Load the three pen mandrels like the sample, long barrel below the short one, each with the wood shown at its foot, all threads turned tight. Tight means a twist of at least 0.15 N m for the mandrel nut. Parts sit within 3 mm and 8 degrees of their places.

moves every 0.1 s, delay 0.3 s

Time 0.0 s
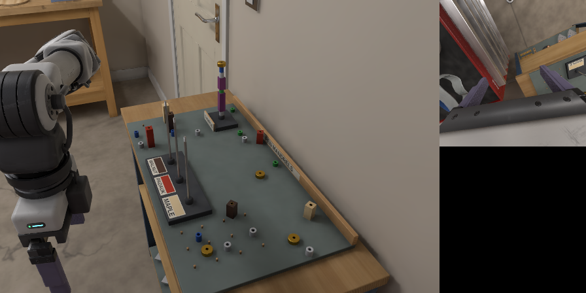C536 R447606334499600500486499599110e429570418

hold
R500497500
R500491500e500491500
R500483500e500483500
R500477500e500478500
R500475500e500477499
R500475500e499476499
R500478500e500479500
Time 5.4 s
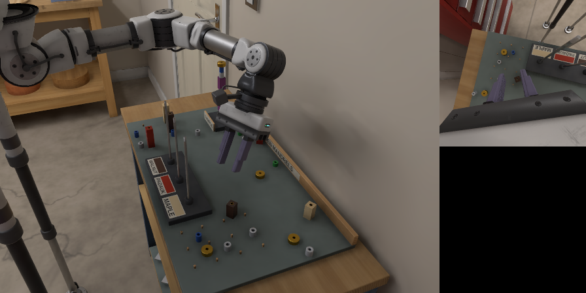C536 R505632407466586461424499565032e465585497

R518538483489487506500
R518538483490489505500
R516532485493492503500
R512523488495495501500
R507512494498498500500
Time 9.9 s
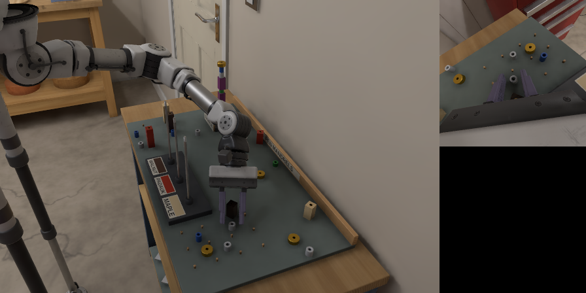C536 R505663399495568427400499506032e452611511

R500500500
R500500500500500500468
hold
hold
hold
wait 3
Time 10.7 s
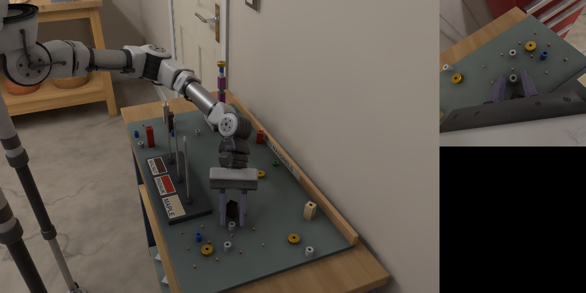C536 R505664399495568427400499506029e452611511

hold
R500499500
R500494500
R499486500
R497476502500503500500
R494467505500506500500
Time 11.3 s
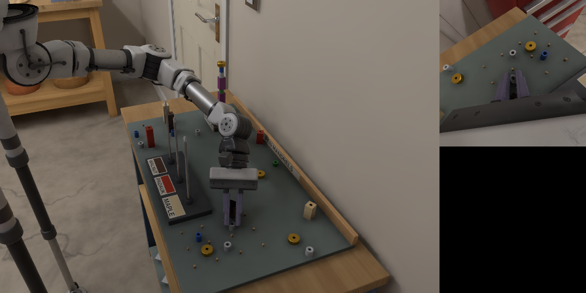C536 R505664399495568427400499506014e452611511

R490462507500511500500
R487460508500515500500
R486461509500518501500
R486464509500519501500
R486466509500519500500
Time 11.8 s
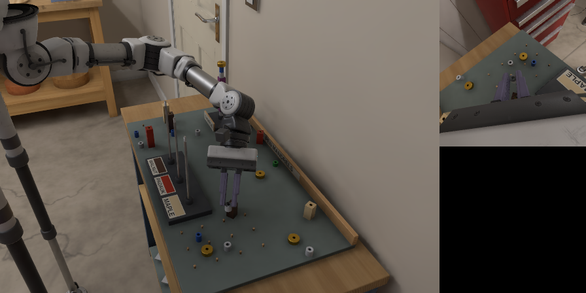C536 R502648402487568428402499518014e452605513

R486467509500518500500
R486468510500518500500
R485469510500518500500
R483468511500518501500
R482468512500518501500
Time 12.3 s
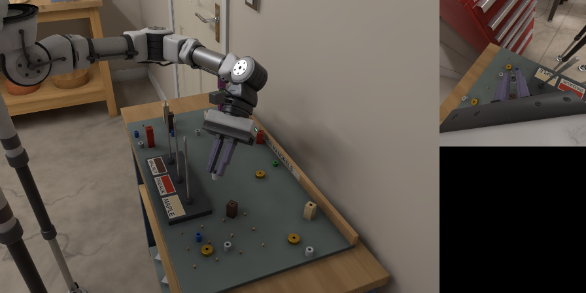C536 R495629407463568437413499550014e456597511

R479469514500518500500
R477472516500516500500
R478481516500512501500
R480490514500508501500
R488496508
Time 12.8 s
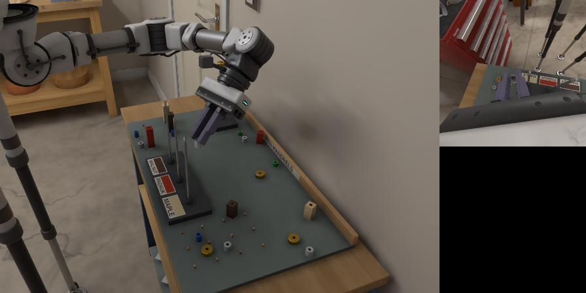C536 R484611415443568454436499577014e458588509

R496499503500501500500
R500500500
hold
hold
R501504499
R501509499e500501500
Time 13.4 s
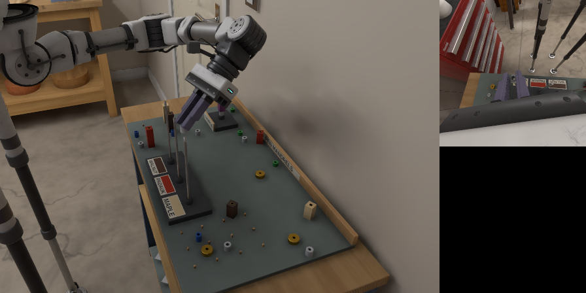C536 R478608419440568458442499581014e457588511

R500511499
R500511500
R500517500
R500525500
R500533500
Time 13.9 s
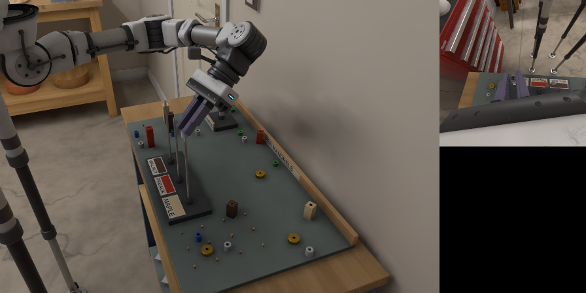C536 R479612418440568458442499581014e457588511

R500539500
R500542500
R500542500
R500541500e496516500
R500541500
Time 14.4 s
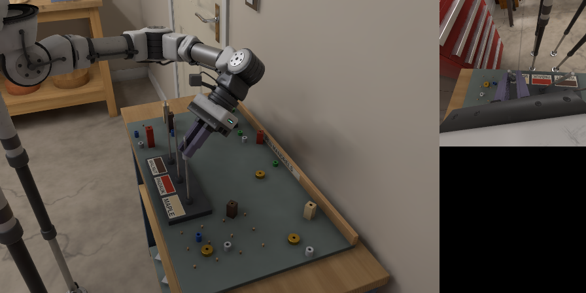C536 R478630418440568458442499582014e455599511

R500542500
R500540500
R500529500
R500516500
R500506500
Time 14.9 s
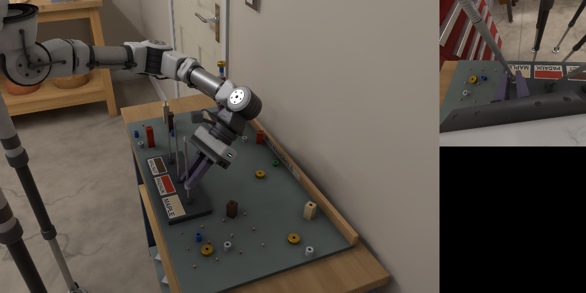C536 R478650418440568458442499581014e454607510

hold
hold
R500500500500500500518
hold
hold
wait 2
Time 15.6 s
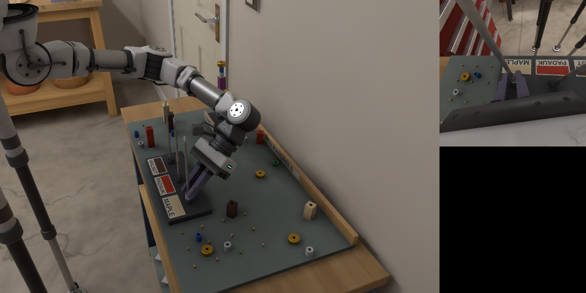C536 R478657418440568458442499581014e453611510

hold
R506497501
R515493503500499500500
R525490500500495500500
R533489494500488500500
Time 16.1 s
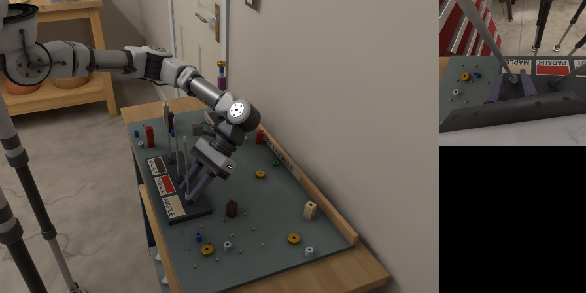C536 R479656418440568458442499581032e453611509

R536491488500484500500
R536493484500482500500
R534495482500481500500
R532496482500480499500
R530498482500481499500
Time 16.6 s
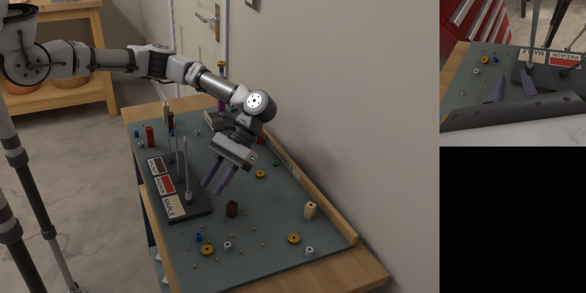C536 R496652414450568446426499567032e457608505

R529499482500481500500
R529500482500481500500
R528500481500481499500
R527501481500481499500
R527502482500481500500
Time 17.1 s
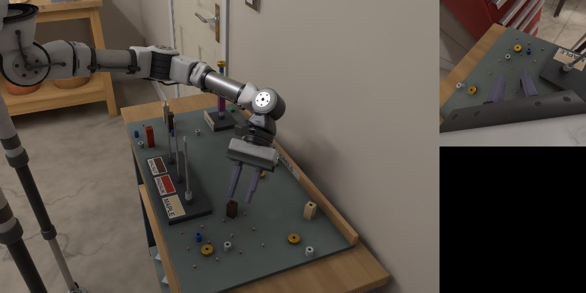C536 R511651405469568433408498540032e459608503

R528503482500481500500
R528503481499481499500
R528505481499481499500
R529506480500481500500
R531508480500481500500
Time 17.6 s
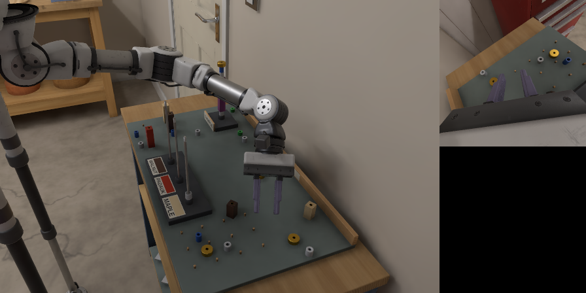C536 R526651395494568427400498506032e462607499

R532511479500481499500
R531513481500484499500
R526513485500489500500
R517510491500494500500
R507505496
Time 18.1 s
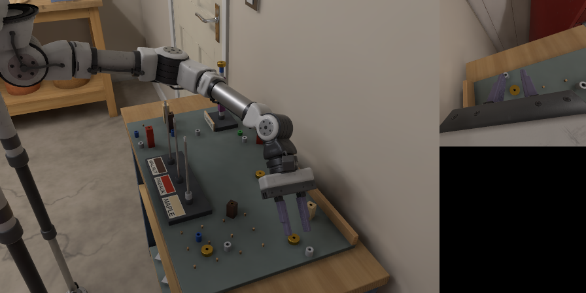C536 R543657383521568430405499470032e468604487

hold
R500500500
hold
R500505500501500500500
R499512500
R499517500
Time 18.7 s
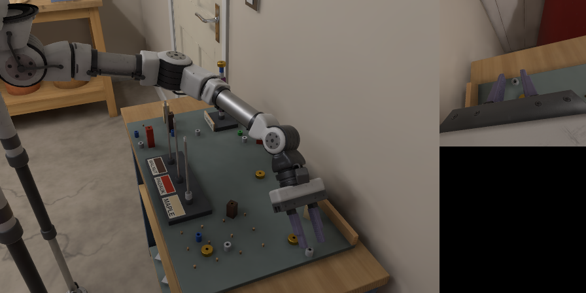C536 R548659380525568431406499465032e469605483

R500516501
R500511501
R500505500
hold
hold
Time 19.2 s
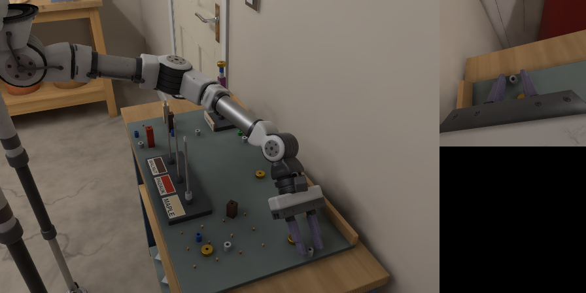C536 R548666381525569432406499465032e469608482

hold
R500500500500500500468
hold
hold
hold
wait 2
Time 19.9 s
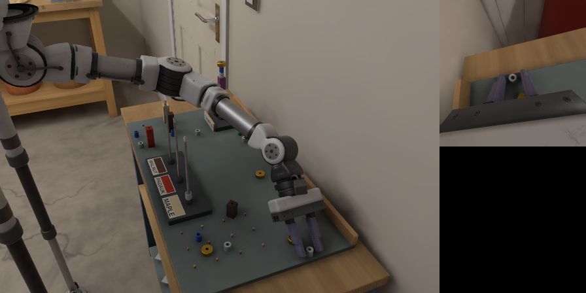C536 R548667380525569432406499465030e469609482

R500496500
R500489500
R496481504
R488475509500501500500
R478470516500505500500
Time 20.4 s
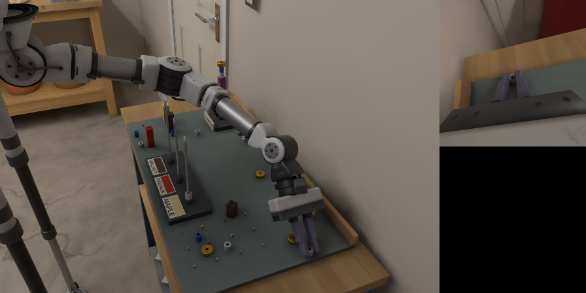C536 R548664380525569432406499465015e469607482

R470467522500510500500
R465466525500514500500
R463467527500516501500
R462467527500518501500
R461468528500519501500
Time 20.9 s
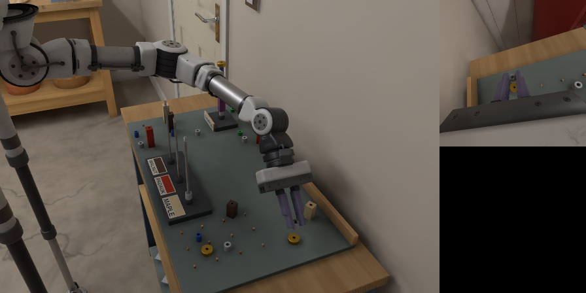C536 R537650388519569430404500474015e466601493

R460469528500519500500
R460470529500520500500
R460471529500520501500
R460472529499520501500
R459473530500520501500e486490517
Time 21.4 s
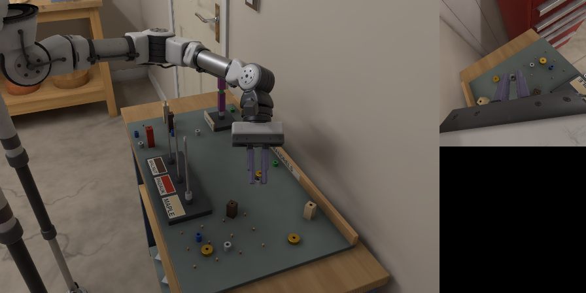C536 R515632405493569428400500509015e455597511

R458474531500520501500
R457474531500520501500
R456476532500519500500
R457480532500517500500
R459483530500515501500
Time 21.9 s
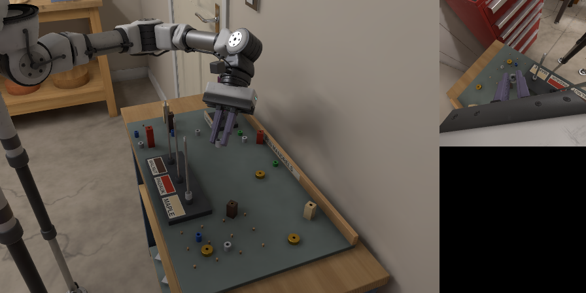C536 R495619420470568433408499540015e449594519

R464489526500512501500
R471494522500507501500
R481498515499504501500
R492500506
hold
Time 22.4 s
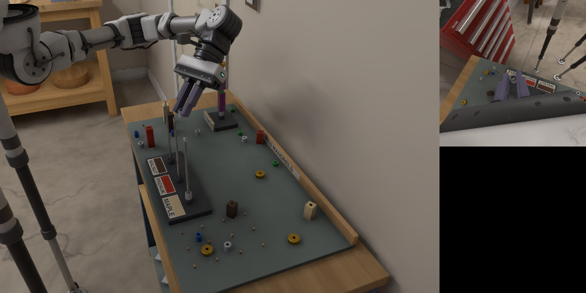C536 R475610436454569443422499562015e439592528

R500500499
hold
R500502500
R500507500
R500510500e498501501
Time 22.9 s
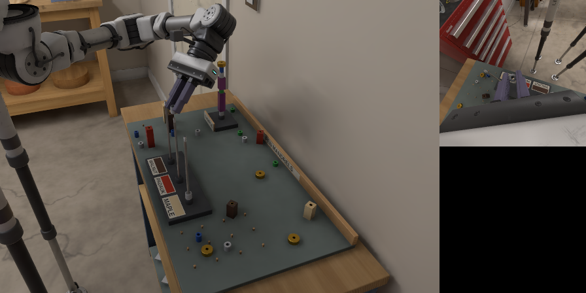C536 R471610438453568444423499564015e435593530

R500510500
R500514500501500499500
R500521500
R500529500
R500537500
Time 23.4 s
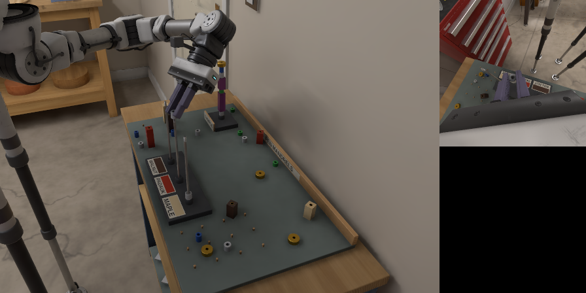C536 R471614438453568444423499564015e435594531

R500541500
R500542501
R500541501
R500541501
R500542500
